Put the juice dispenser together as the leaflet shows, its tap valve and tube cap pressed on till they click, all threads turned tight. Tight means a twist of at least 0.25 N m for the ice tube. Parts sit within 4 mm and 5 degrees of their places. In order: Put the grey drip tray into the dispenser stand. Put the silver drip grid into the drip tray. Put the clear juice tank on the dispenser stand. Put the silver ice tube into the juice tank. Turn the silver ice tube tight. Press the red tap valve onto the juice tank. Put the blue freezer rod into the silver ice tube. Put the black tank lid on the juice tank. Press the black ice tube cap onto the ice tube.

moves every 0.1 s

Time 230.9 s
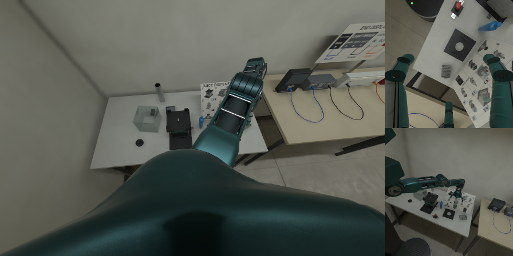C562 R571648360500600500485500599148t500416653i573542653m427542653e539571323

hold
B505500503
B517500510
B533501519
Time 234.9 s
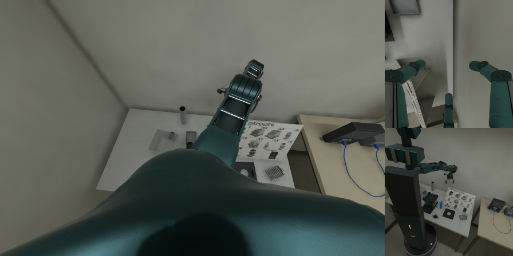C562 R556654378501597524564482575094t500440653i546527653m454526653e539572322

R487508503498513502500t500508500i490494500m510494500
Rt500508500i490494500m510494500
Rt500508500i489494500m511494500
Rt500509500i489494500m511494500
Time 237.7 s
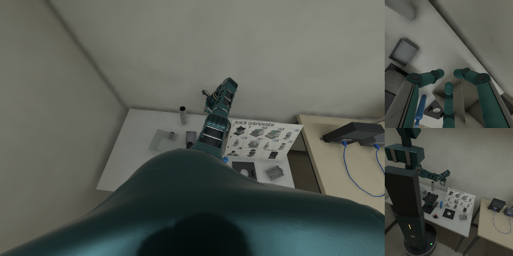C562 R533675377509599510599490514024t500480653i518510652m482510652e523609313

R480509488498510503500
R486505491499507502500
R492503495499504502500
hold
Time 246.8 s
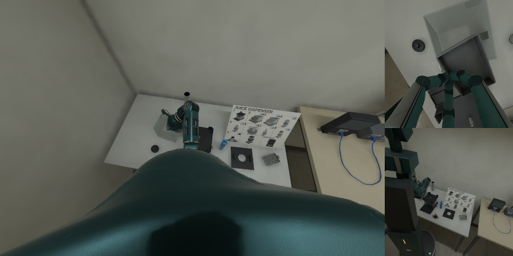C562 R471682346479597510590515541000t500494651i509505652m494503651e499637279

B446498551
B448498549
B457499541
B472499528
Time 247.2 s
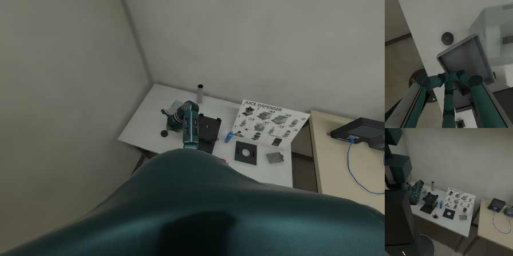C561 R470680349479597512590514541000t500494651i509505652m494503651e499637286

hold
R501503506
hold
hold
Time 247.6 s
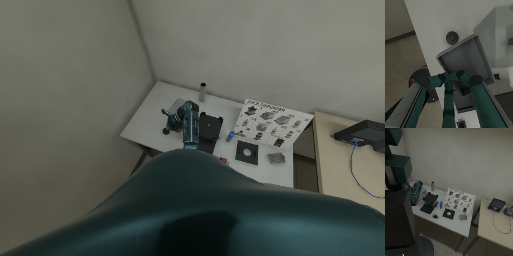C562 R471681347479597511590515541000t500494651i509505652m494503651e499637282

hold
hold
hold
hold
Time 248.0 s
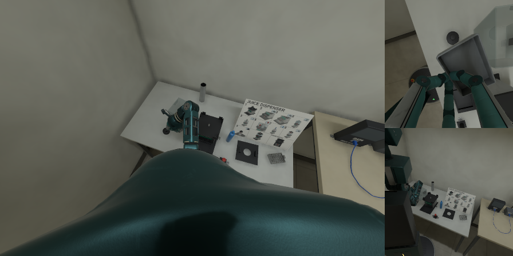C562 R470681348479597511590515541000t500494651i509505652m494503651e498637284

R505506492501500501500
R510512481502500501500
R515518469502500501500
R517521464501501500500
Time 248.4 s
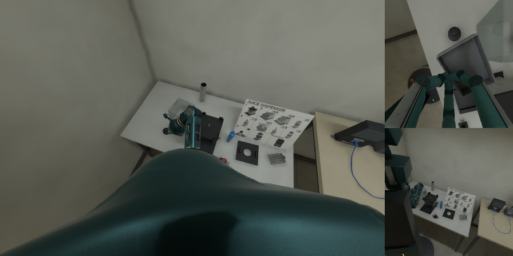C562 R474685341478597513590515541000t500494651i509505652m494503651e500640275

R520526459498503496500
R523530459495505492500
R533531467493508490500
R543529479492510490500
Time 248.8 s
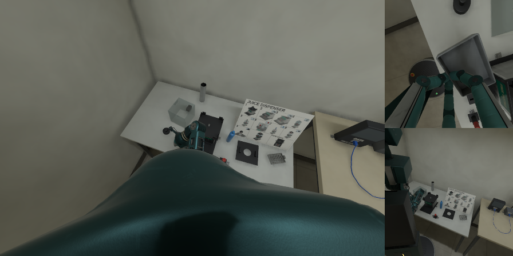C562 R484697326487599509593509534000t500494651i509505652m494503651e500644261

R551525491493510492500
R552521500495509494500
R548521504497507496500
R540522503498506496500
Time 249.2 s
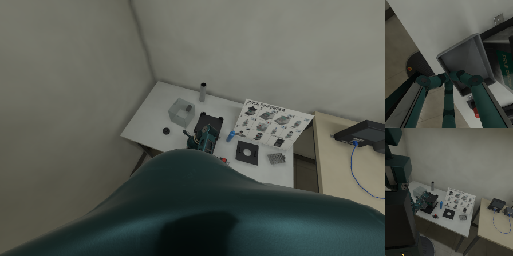C562 R505707324496600502598504522000t500494651i509505652m494503651e504643264

R529522502498504496500
R519521501498502497500
R511519500498501498500
R505515500
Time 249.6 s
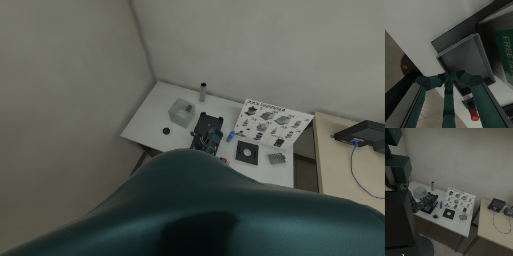C562 R514716324499600500598501518000t500494651i509505652m494503651e507642269

R501508500500500499500
hold
R500500500
hold
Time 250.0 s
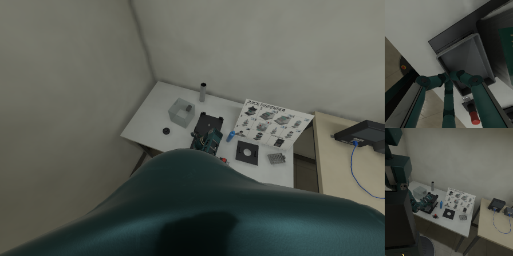C562 R515718324500600499598500518000t500494651i509505652m494503651e507641269

R500500500500500499500
R500500500497500498500
R500501500494500496500
R500503501494500496500
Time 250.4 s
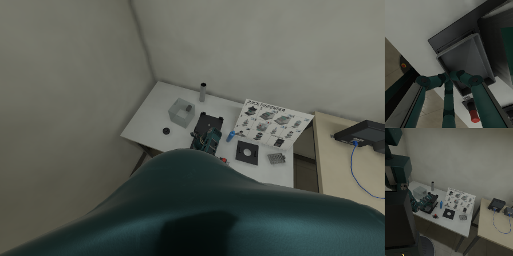C562 R515718324503600495598498518000t500494651i509505652m494503651e507641271

R500504501495500498500
R499503503
R498502505
R498502504501500500500
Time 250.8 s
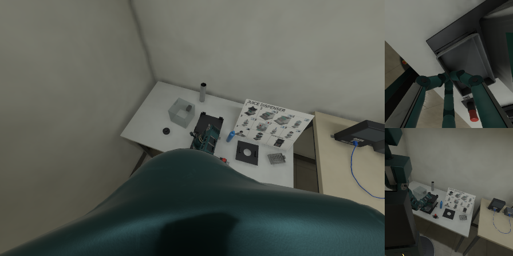C562 R514720325505599491598497518000t500494651i509505652m494503651e508640274

R499502502503500501500
R499505500506500502500
R500507499508500502500
R500507498508500502500i465480468
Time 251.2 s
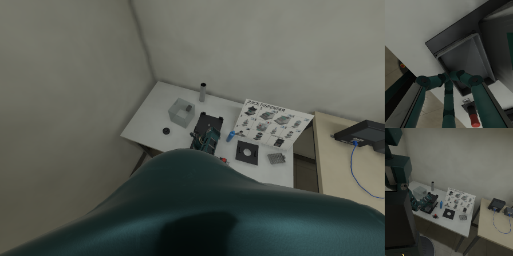C562 R514721325503600497598497518000t500495651i509505652m494503651e507641272

R500507498506500502500
R500505498
R500503498t500527480
R501501498
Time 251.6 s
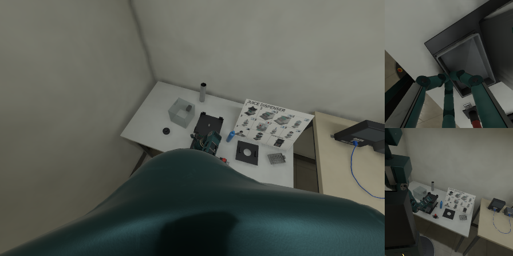C562 R514723324501600503598498517000t500495651i509505652m494503651e507641269

hold
hold
R500500500
Rt500521486i472484478m526485479
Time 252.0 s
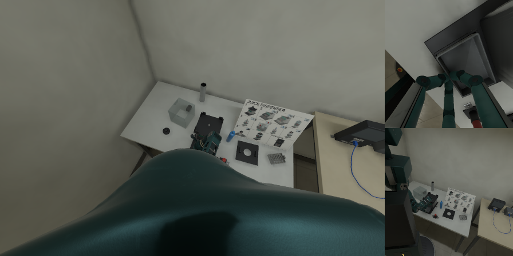C562 R515724324501600503598498517000t500495651i509505652m494503651e507642269

R500501500t500508496i489494494m510494494
Rt500499500i501500500m499500500
Rt500499500
Rt500498499i501500499m499501499
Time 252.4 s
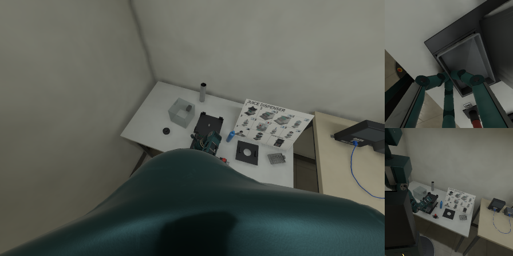C562 R515724324501600503598498517003t500493652i512507653m493504652e507642269

R499500500t500498499i501500499m499501499
R499499500t500493500i504502499m496503500
R500496500t500490501i506504500m493504501
R500494500t500492501
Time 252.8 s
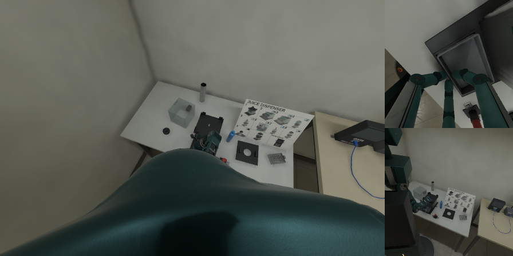C562 R515723324501600503598498517015t500484652i516509652m488507652e507642269

Ri502501500m495503501
hold
R500500500
Ri499499500
R500498500t500498500i500500501m499501500
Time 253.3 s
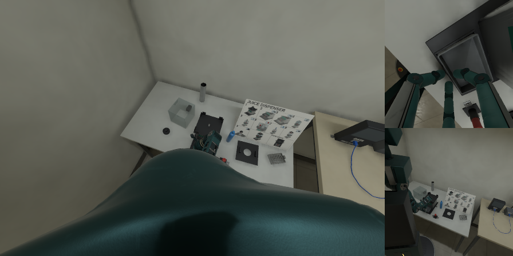C562 R515722324501600503598498517020t500482652i516509652m484509653e507642268

R500488500i500500501
R496478499500501500500i501500500
R483475494500507501500
R469478490500513502500
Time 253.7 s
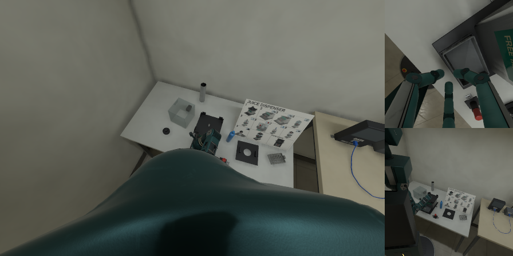C562 R510714322501600503599499511022t500480652i517510653m483510653e505643264

R464482499498518503500
R466485512497519504500
R471488520497518504500
R477491519498516504500
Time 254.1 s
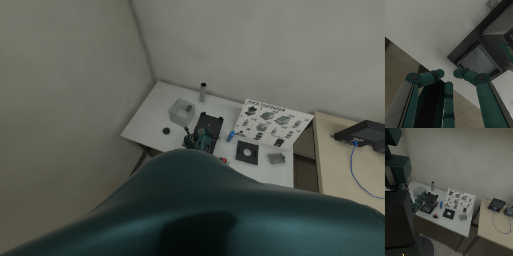C562 R497708327497600499599503486023t500480652i517510653m483510653e502644261

R483494515499513504500
R487496508500510503500
R492498503500505502500
hold
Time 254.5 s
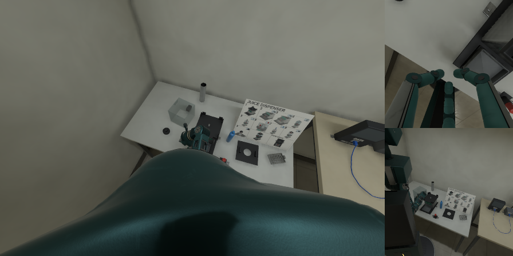C562 R492706330493600499596506474023t500480652i517510653m483510653e501643262

hold
hold
hold
hold
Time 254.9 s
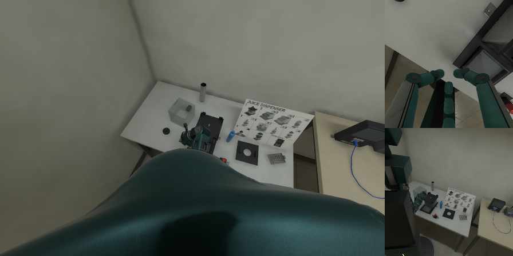C562 R492706330493600499596506475023t500480652i517510653m483510653e501643262

hold
hold
R501501500
hold
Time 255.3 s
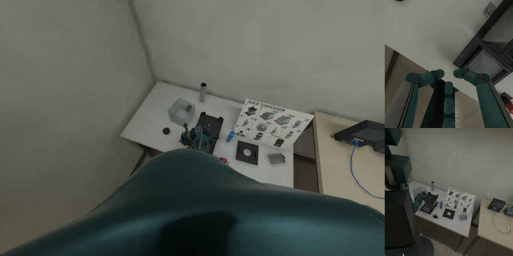C562 R493707330493600499597506475023t500480652i517510653m483510653e501643262

hold
hold
B497500496
B490500485
B480501468
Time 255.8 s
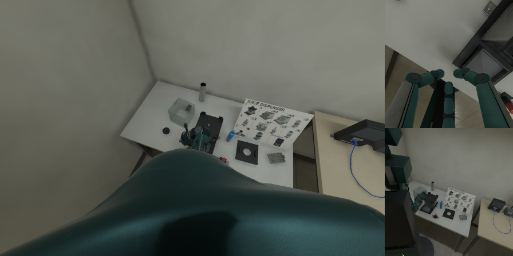C562 R493707330493600499597506475023t500480652i517510653m483510653e502643261

B469502449
R502498497 B460503434
R502498497501501500500 B453504425
B450504420
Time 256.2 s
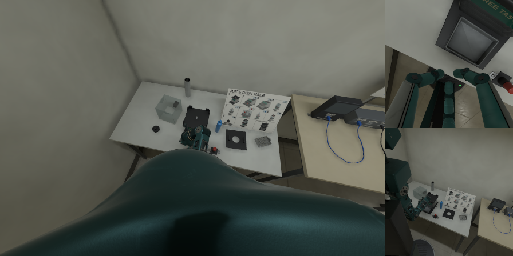C562 R493707330493600499596506474023t500480652i517510653m483510653e501643261

B449505420
R499500500 B451505422
B455504430
B462503444
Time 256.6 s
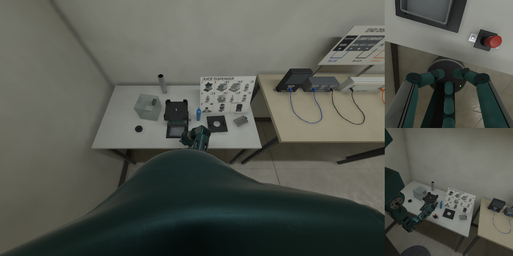C562 R493706330493600499596506474023t500480652i517510653m483510653e501644262

B471503458
R498501502 B482502474
B494502490
R498502503499499500500 B505502493
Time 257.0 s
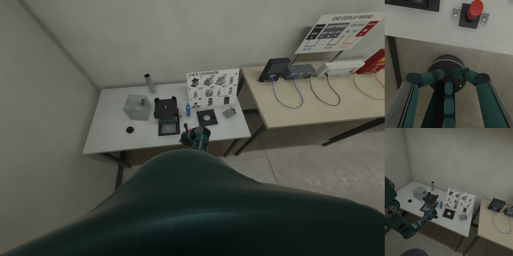C562 R493706331493600500596507474023t500480652i517510653m483510653e501644263

B516501484
B525501469
B534500455
R501500501 B541499443
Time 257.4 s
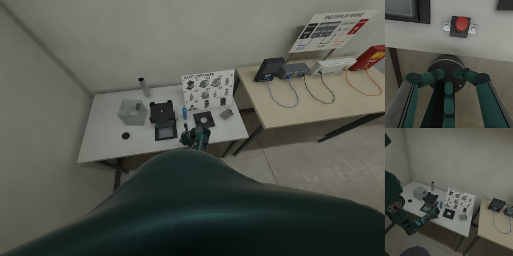C562 R493707330493600499597506475023t500480652i517510653m483510653e501643262

R501500501500501500500 B549498433
B555497426
B560496419
B563496415
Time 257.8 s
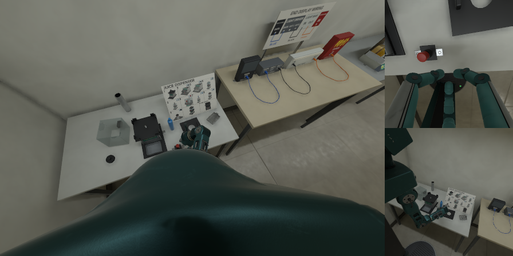C562 R493706330493600499596506474023t500480652i517510653m483510653e502644262

B565495414
R502500500 B567495412
B566494412
B563495417
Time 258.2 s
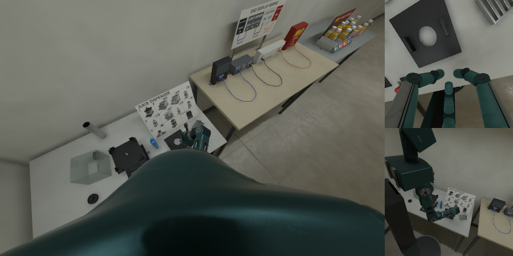C562 R493707330493600499596506474023t500480652i517510653m483510653e502643262

B559495422
B555496430
R500499499 B549496437
B541497448
